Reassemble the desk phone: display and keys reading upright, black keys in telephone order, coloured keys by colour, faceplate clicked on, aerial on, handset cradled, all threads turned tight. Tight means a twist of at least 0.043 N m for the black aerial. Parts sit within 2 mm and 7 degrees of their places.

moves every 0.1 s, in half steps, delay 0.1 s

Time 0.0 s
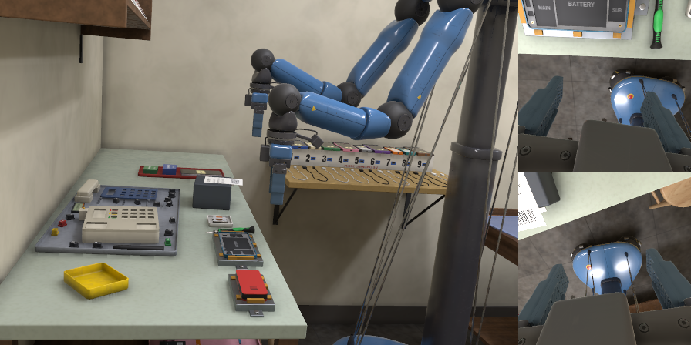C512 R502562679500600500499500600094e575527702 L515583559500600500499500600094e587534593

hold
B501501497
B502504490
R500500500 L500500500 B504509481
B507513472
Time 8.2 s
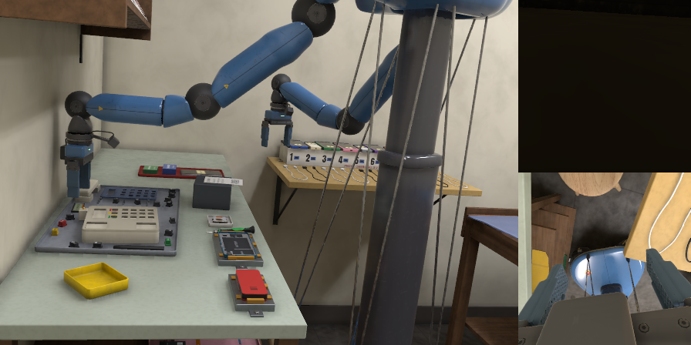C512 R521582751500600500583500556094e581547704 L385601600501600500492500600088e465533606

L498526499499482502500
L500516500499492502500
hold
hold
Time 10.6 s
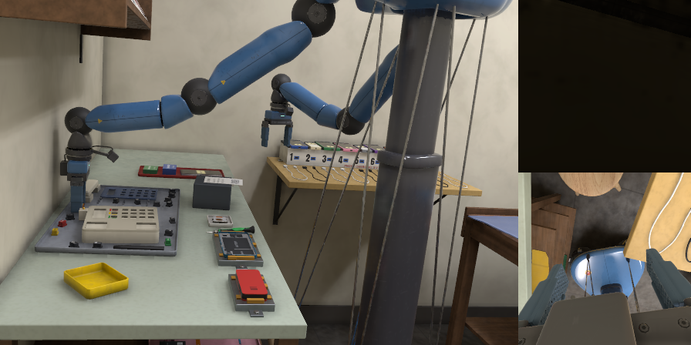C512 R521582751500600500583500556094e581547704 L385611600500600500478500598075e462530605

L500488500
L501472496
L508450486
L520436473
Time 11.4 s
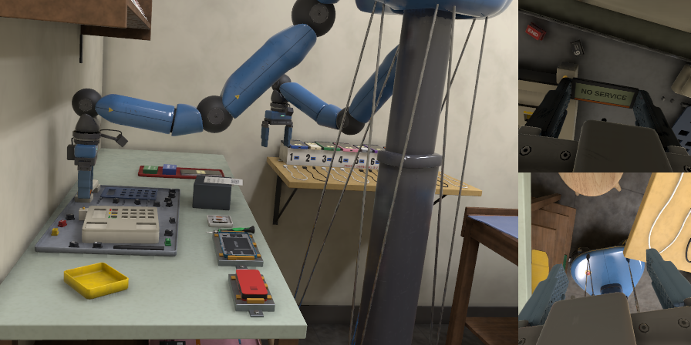C512 R521582751500600500583500556094e581547704 L395597585499600501478499598075e473540601

L560504415
L550508427
L535510452
L519512476
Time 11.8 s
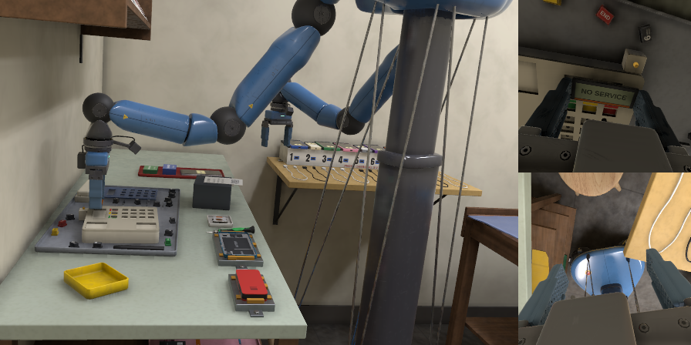C512 R521582751500600500583500556094e581547704 L406598569500600500479500598075e482546594

L507510492
L501504496
hold
L500498500
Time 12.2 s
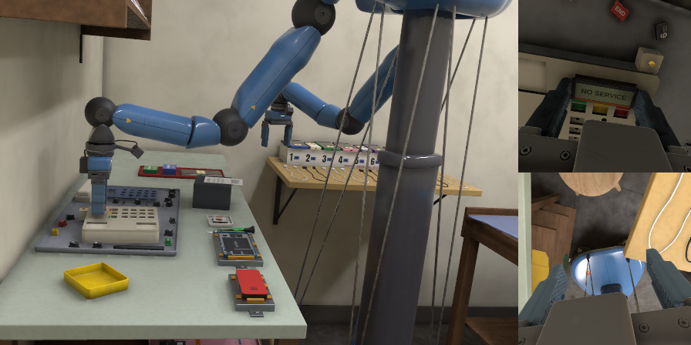C512 R521582751500600500583500556094e581547704 L409600566500600500479500598075e484547593

hold
L500506500
L500512500500498500500
L500510500
L500508500
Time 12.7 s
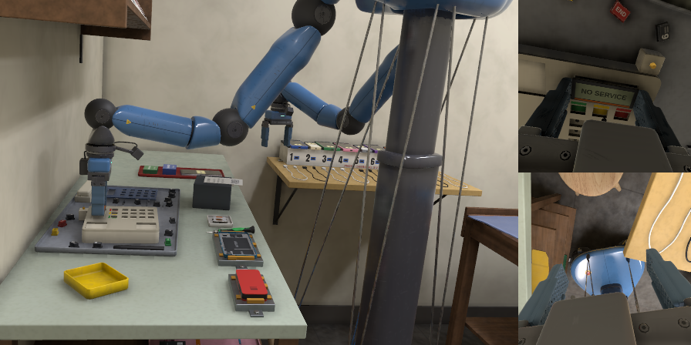C512 R521582751500600500583500556094e581547704 L409602566500600500479500598075e484547593

L500508500
L500508500
L500510500
L500510500500500500500
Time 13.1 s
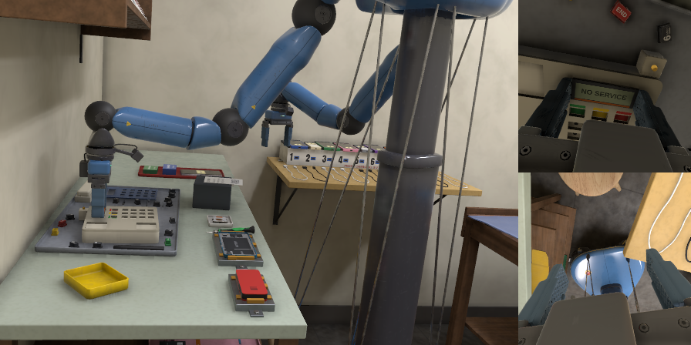C512 R521582751500600500583500556094e581547704 L409603566500600500479500598075e484547593

hold
hold
L501504498
L500504500500500500510
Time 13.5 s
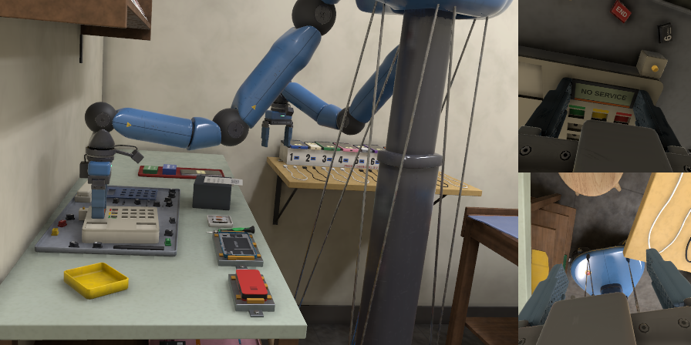C512 R521582751500600500583500556094e581547704 L409603566500600500479500598075e484547593

L500504500500500500509
hold
hold
L501502498
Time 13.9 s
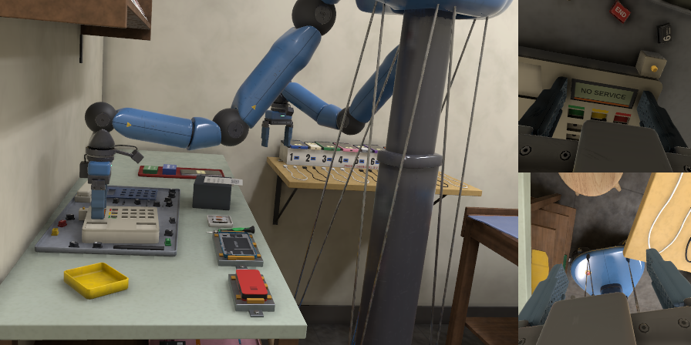C512 R521582751500600500583500556094e581547704 L409603566500600500479500598085e484547593

L502486499
L498472501500498500476
L471470513500484500500
L443476525500466500460
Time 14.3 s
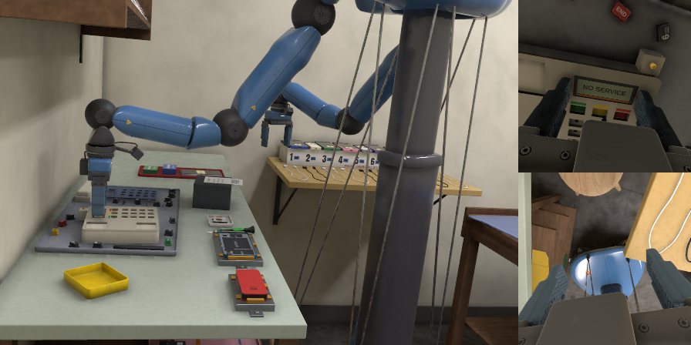C512 R521582751500600500583500556094e581547704 L409600566500600500478500598070e484547593

L417488536500450500463
L407500540500444500470
L433518530500460500500
L466534515499480502500
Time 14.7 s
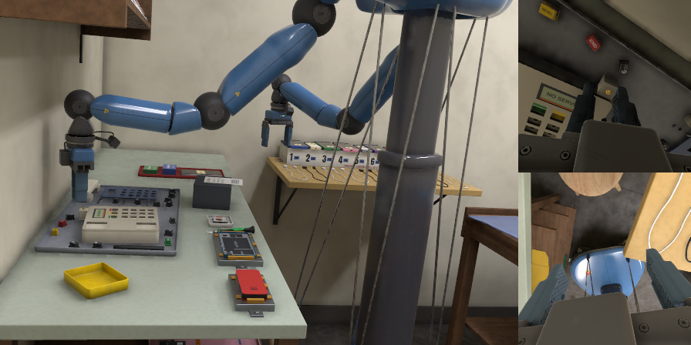C512 R521582751500600500583500556094e581547704 L392598573501600500446500584017e469536594

L489538503
L501530498
L502516499
hold
